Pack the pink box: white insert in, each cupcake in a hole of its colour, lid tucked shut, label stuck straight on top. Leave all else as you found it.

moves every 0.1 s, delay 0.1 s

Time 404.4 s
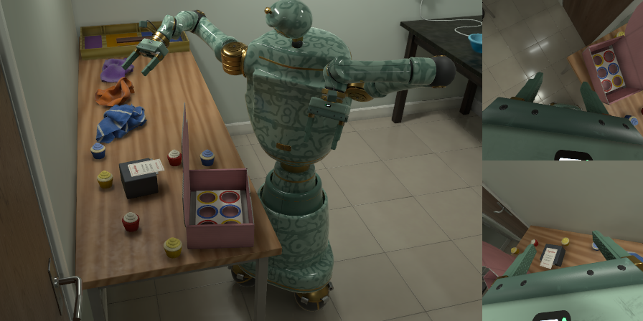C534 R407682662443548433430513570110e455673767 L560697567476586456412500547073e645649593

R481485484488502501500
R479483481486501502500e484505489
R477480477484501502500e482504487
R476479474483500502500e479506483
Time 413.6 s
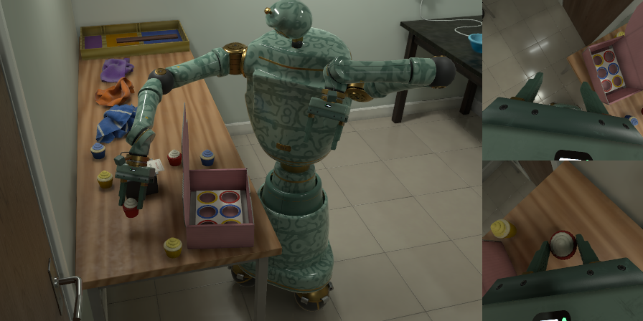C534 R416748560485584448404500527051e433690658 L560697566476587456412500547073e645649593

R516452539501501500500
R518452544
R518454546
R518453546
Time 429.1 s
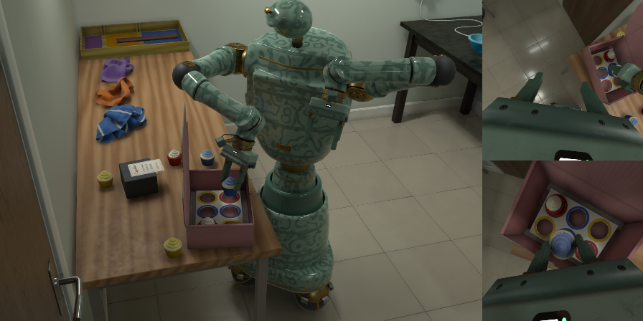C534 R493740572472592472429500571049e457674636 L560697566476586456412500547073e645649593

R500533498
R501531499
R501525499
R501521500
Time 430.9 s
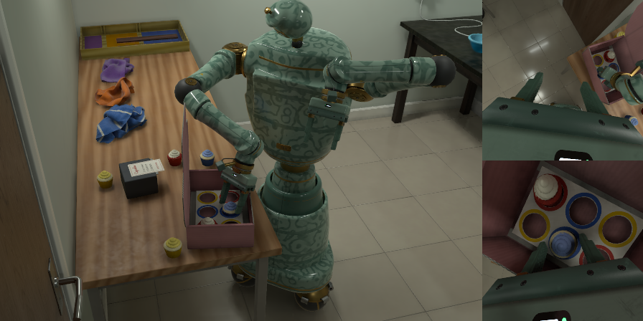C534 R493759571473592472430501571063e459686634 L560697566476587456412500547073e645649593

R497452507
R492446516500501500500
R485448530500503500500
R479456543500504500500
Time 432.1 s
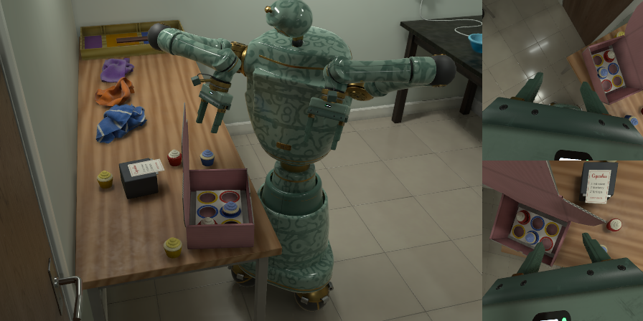C534 R472706613470592475439501579074e433652671 L560697566476587456412500547073e645648593

R454482537501503500500
R443497526501503500500
R437513514501503500500
R438523503501503501500
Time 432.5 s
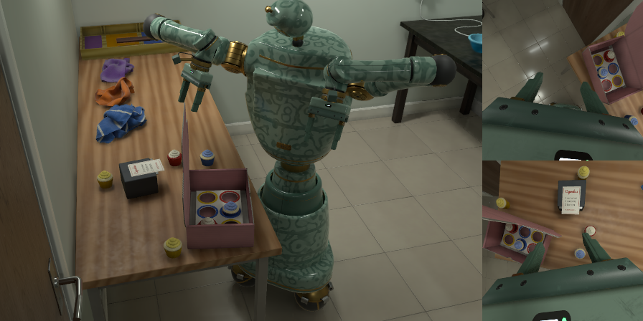C534 R454699628469592477442501582074e425655695 L560697567476586456412500547073e645648593

R442532494
R445538489501502501500
R447541486500502501500
R447542485500503501500
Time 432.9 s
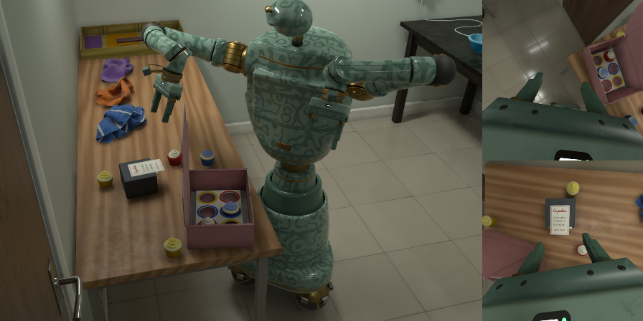C534 R430711627469593479445500583074e421666705 L560697567476586456412500547073e645648593

R448542485
R448542485500502501500
R448542485500502500500
R448542485499502500500
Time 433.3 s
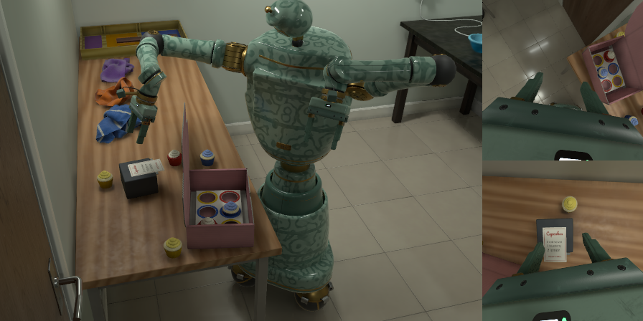C534 R409728621468593481447500585074e420673703 L560697567476586456412500547073e645648593

R451540486499502501500e499512479
R456536488499502501500e500511478
R466527491
R476519494500501501500
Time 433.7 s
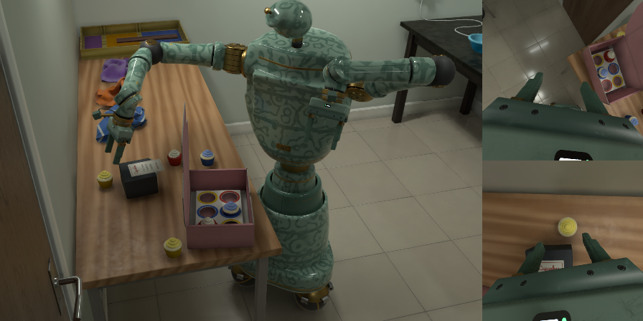C534 R389744615468593481450500587074e419679694 L560697566476587456412500547073e645649593

R488510498
hold
hold
hold
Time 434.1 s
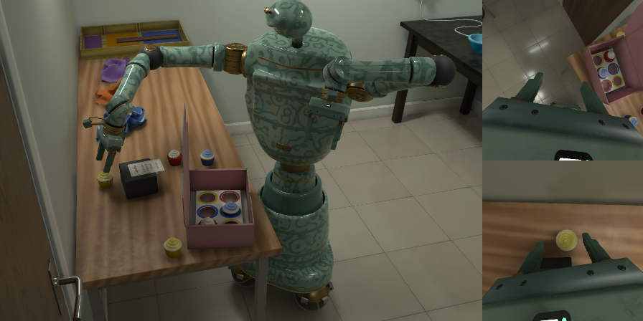C534 R383749613467593482451500587074e420681690 L560697566476586456412500547073e645649593

R499509501499500500497
R499519501499500500496
R499527502
R499528501499500501497
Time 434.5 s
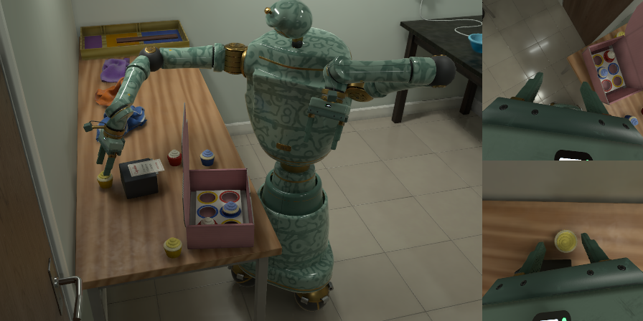C534 R383754613467592481451500587070e420683690 L560697566476587456412500547073e645649593

R499524501
R500519501500499500497
R500510501
R500503500500500500497
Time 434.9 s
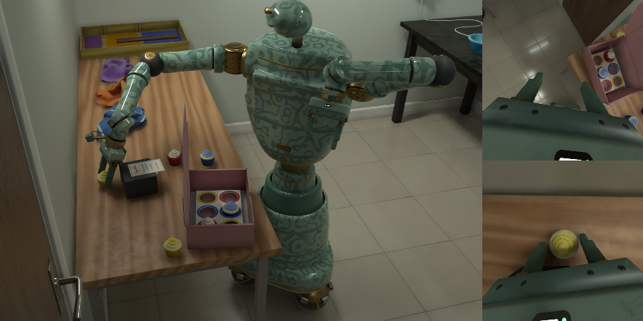C534 R382763614466592481450500587064e420687689 L560697566476586456412500547073e645649593

hold
R501499500500500500497
hold
R500499501500500500497
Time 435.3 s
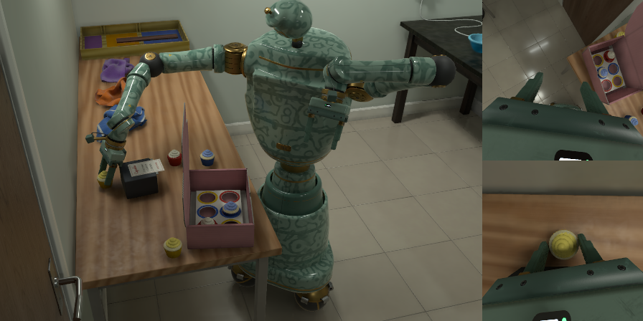C534 R382764614466592481450500587058e420688689 L560697566476586456412500547073e645649593

hold
R500499500500500500497
hold
hold
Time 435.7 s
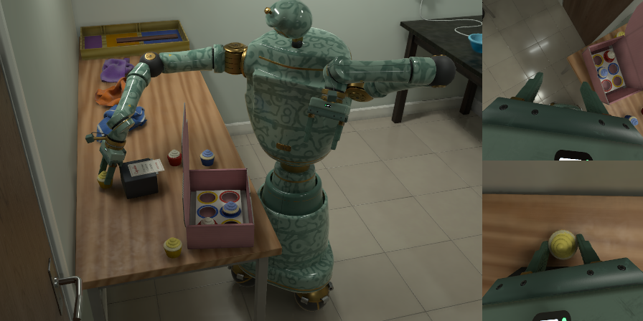C534 R382764614467592481450500587053e420687689 L560697566476586456412500547073e645649593

hold
R501489501500500500497
R502477501500500500496
R505464502500498500500
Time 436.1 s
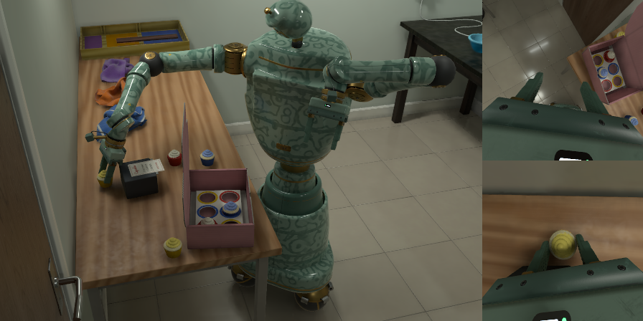C534 R382761614467592481450500587050e420687689 L560697566476587456412500547073e645649593

R510457504500496501500
R521453507500493501500
R532451510500490500500e500479527
R540451512500487500500e500482528
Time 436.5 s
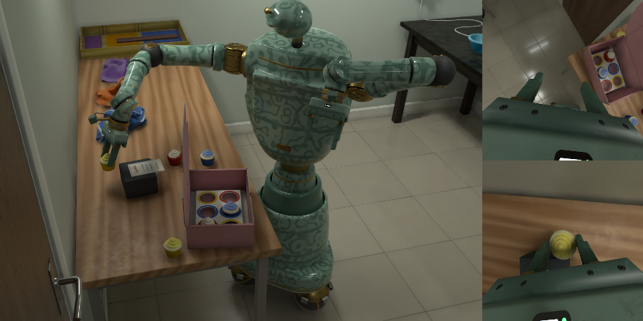C534 R389744616467592478444500583049e419681696 L560697566476587456412500547073e645649593

R545452514500485500500
R547455515501484500500
R547453514501484500500
R548453514501484500500
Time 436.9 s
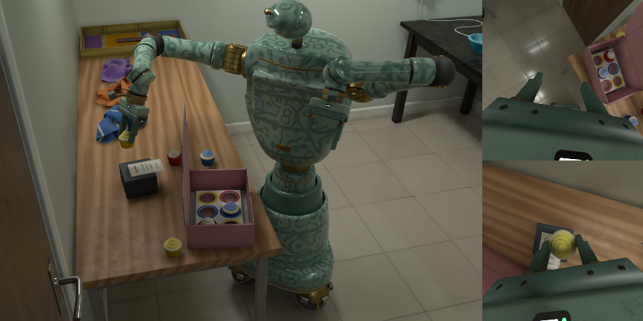C534 R407724621473592471428500569049e420675707 L560697566476586456412500547073e645649593

R548453514501484499500
R548454514501484499500
R548454514501484500500
R550455513501484500500
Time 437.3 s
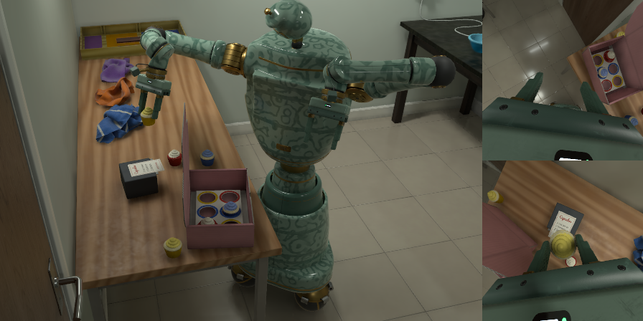C534 R426705626480592466414500551049e421671713 L560697566476587456412500547073e645649593

R552459510501484500500e505477495
R557471501501484499500e505474486
R561487490501486499500e505474474
R559508477501489499500
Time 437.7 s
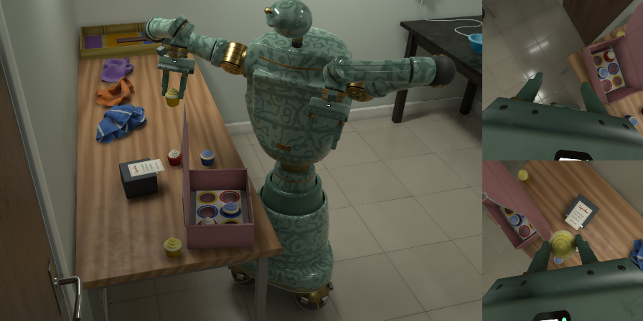C534 R448690629488592463405500531049e423662711 L560697567476587456412500547073e645649593

R554524469500491499500
R547535465500491499500
R542540464500490499500
R536545463500488499500
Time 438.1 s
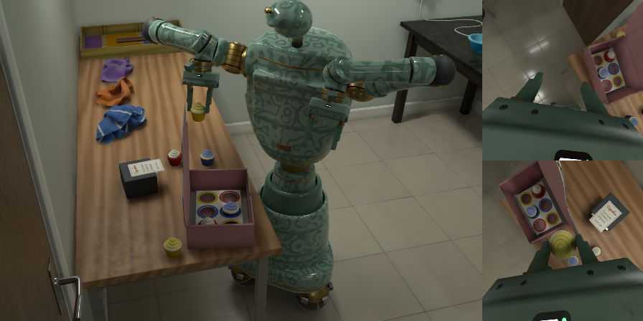C534 R469700616492592462402499518049e425656692 L560697566476587456412500547073e645648593

R530549463500486499500e507515455
R525553464499483499500e506521461
R521553465499482499500
R518550468499483499500
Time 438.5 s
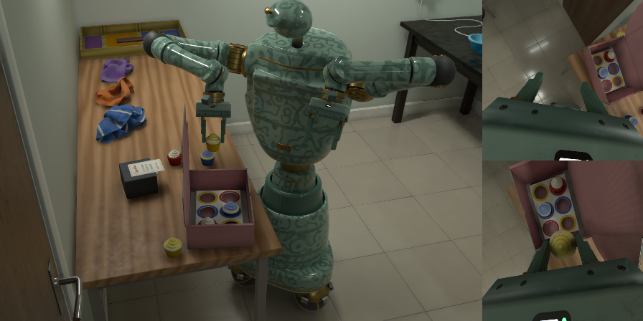C534 R479718603499592462400499501049e428662673 L560697566476586456412500547073e645649593

R515545472500485499500
R512534479500489499500
R508523485499492499500
R505512492
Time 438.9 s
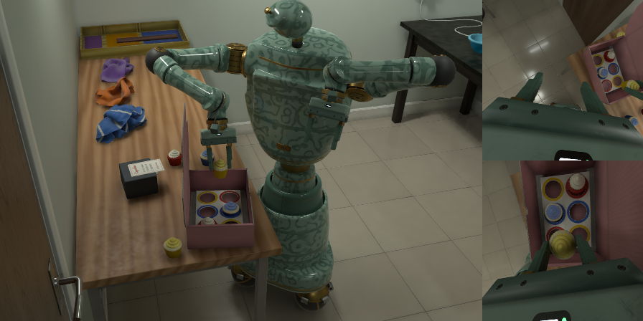C534 R486737591508593463402500479049e432672662 L560697566476587456412500547073e645649593

hold
hold
hold
B500502498
B502506493
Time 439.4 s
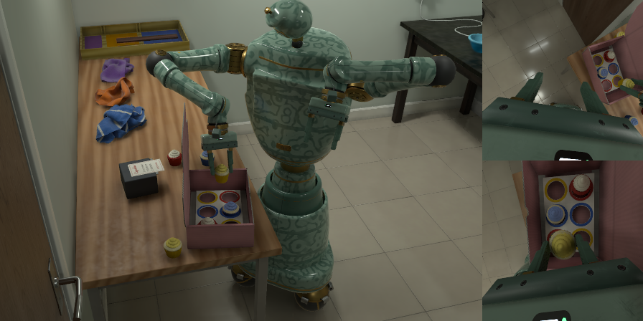C534 R486739589509592462403500477049e432674660 L560697566476586456412500547073e645649593

B504513485
B506520476
B507527468
B509533460
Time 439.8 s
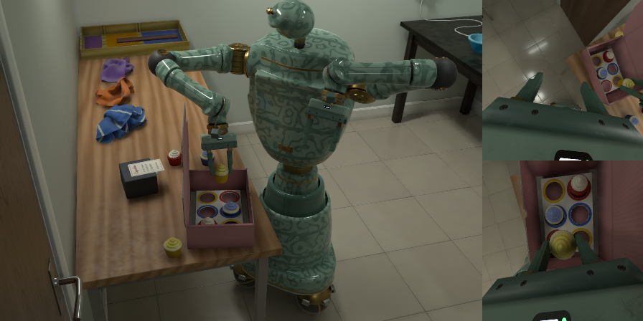C534 R486739589508592462402500481049e435674662 L558697563475586457413500550073e645649587

B512540453
B514546446
B516551440
B517555434
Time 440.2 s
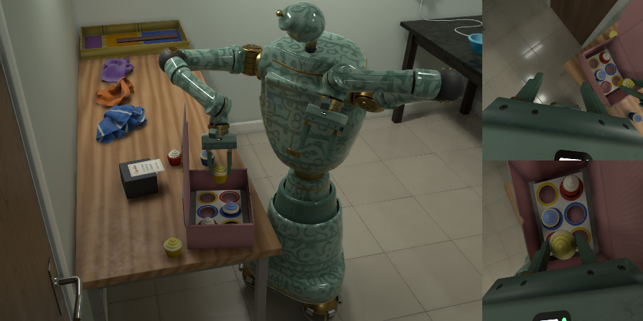C534 R485739588503592461400500494049e443674667 L553697553469586460421500561073e642649565

B519559429
B520563424
B522567420
B523569417
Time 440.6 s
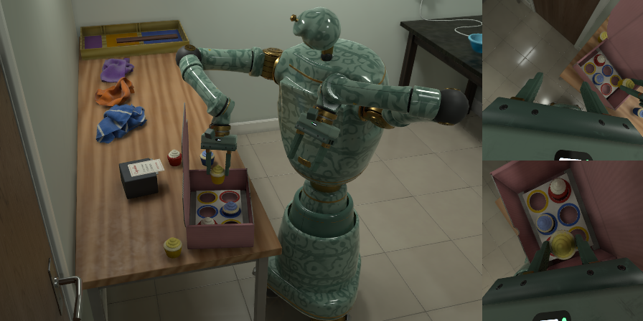C534 R483739588495592461401500514049e458674673 L543697540462586467435500576073e632649533

B524570416
B524572414
B524572414
B524572414
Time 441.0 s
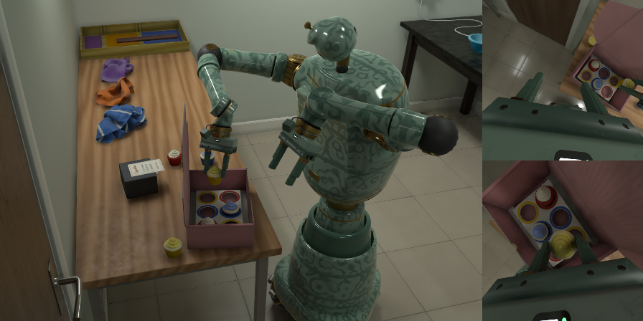C534 R480739587485592464407500538049e477674676 L527697526455587478455500589073e612649498

B524571414
B523569417
B522567420
B521564424
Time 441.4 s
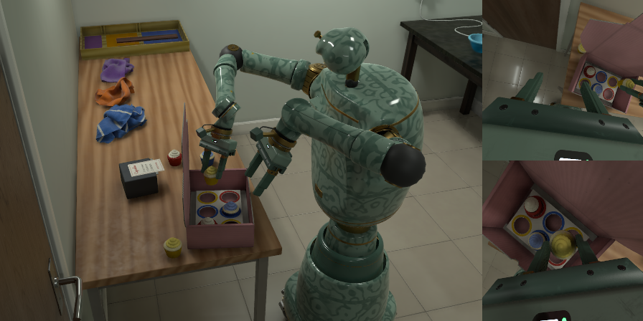C534 R478739587477592469419500559049e497674674 L508697516451587489478500598073e584649469

B520560428
B518556432
B516551439
B514546446
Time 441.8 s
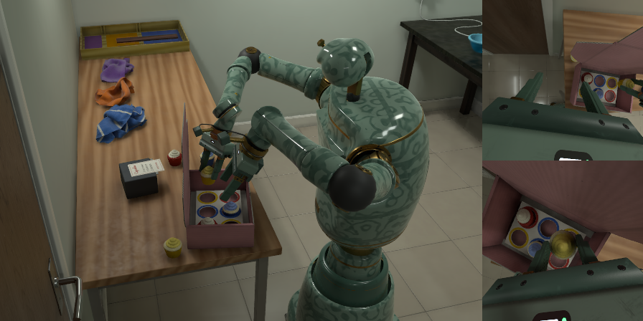C534 R476739588471592474434500575049e512674669 L490697512450587500499500600073e554649450

R501499501 B512541452
B510535459
B508528466
B506521475
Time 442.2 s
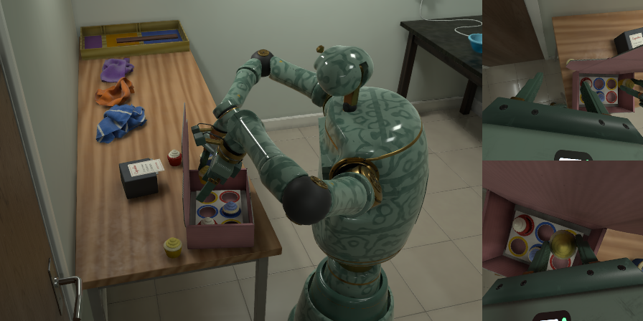C534 R474739588468592479445500584049e522674664 L478697511450587507514500599073e532649441

B504514483
B502507492
hold
hold
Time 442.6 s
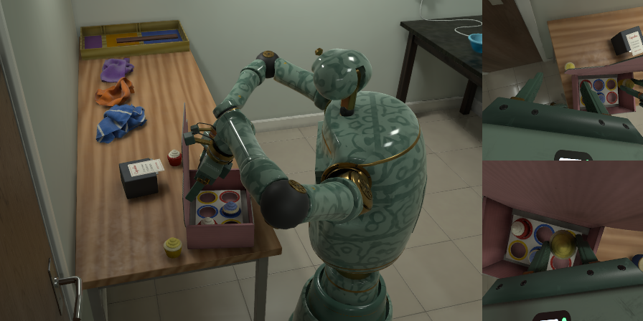C534 R474739589466592480450500586049e526674662 L473697512451587510519500598073e524649438

hold
hold
R501508500
R501517501
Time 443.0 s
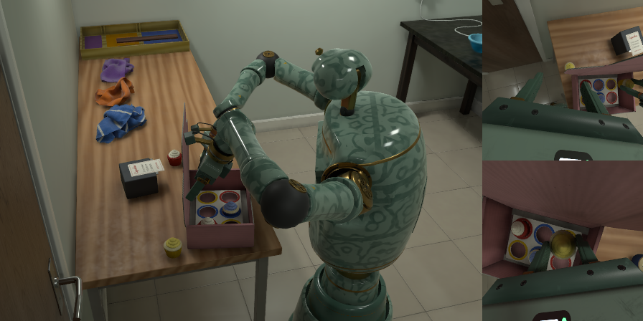C534 R474739589466592480450500586049e526674662 L473697512451586510519500598073e524649438

R501528501
R501532501
R502531501500499499500
R502526500
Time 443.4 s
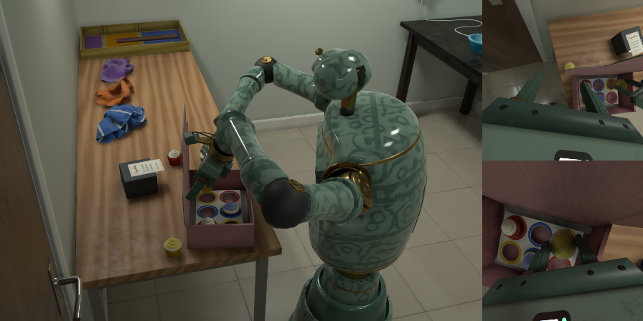C534 R474750589467592480450500586049e525680661 L473697512451587510519500598073e524649438

R501521500
R501518500
R500515500
R500513500
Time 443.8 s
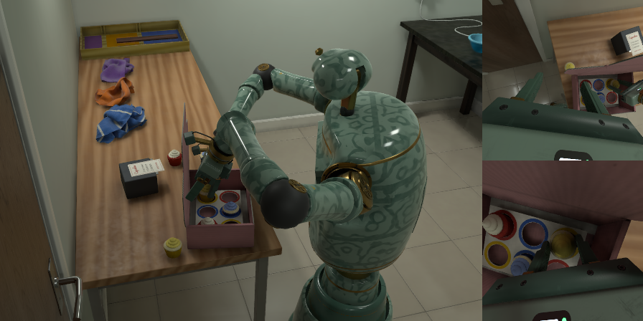C534 R474759590468593480449500586049e524686661 L473697512451586510519500598073e524649438

R501508500
R501502500499500500514
hold
hold
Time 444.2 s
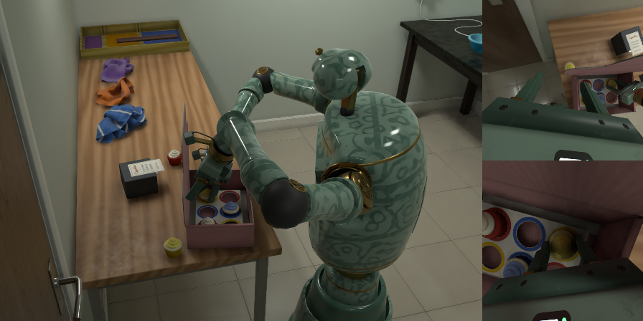C534 R474763590468592480449501586055e524689660 L473697512451586510519500598073e524649438

hold
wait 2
R500490500
R500480500
R501470500e502479502
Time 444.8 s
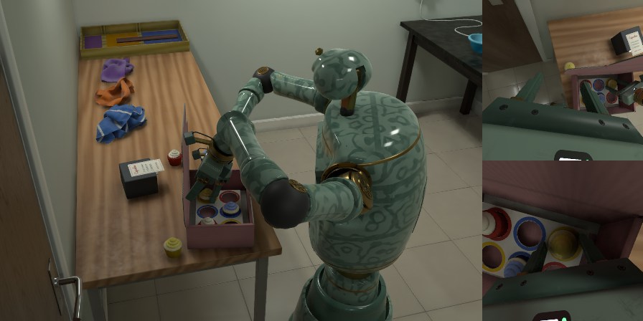C534 R474762590468592479449501586063e524688661 L473697512451587510519500598073e524649438

R502464502501500500511
R503457508501501500500
R506456517500502500500
R512470535500504500500
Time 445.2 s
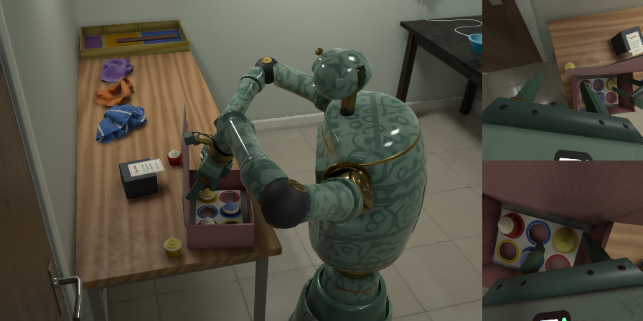C534 R475747591467592480449500586074e526679663 L473697512451587510519500598073e524649438

R517487552500506500500
R517497561500508500500
R512499563501510500500
R496498561501516500500
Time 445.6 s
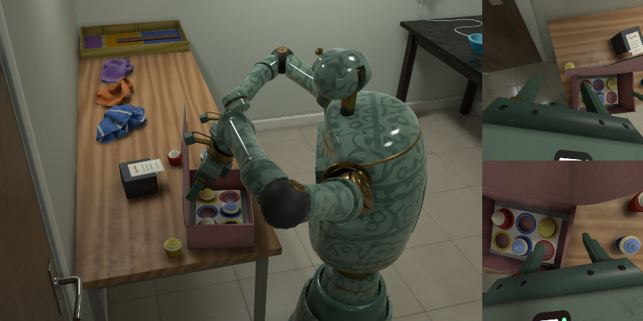C534 R480739606466592482455501589074e541676676 L473697512451587510519500598073e524649438

R478498557500521499500e517499509
R461501549500522499500
R451505541501520500500
R446511533501515501500
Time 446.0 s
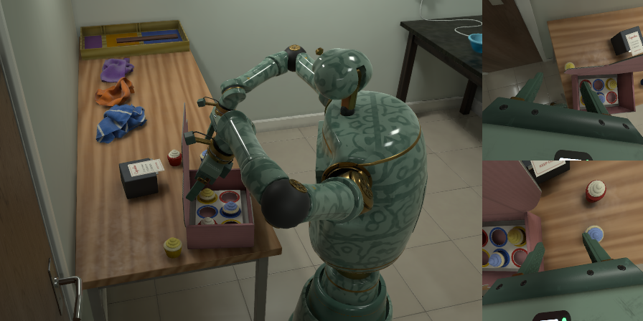C534 R473739632463592491480501598074e549676681 L474697512451586510519500598073e524648438

R445516528501510501500
R448519524501506500500
R454517520500505501500
R465513515500504501500
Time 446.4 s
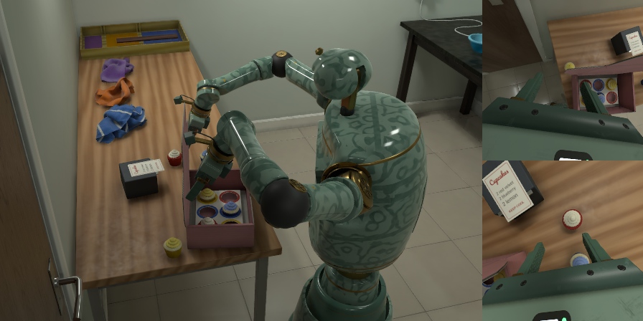C534 R452745645462593498496501600074e537680673 L473697512451586510519500598073e524648438

R476509511
R488505505501501501500
R496502501
hold
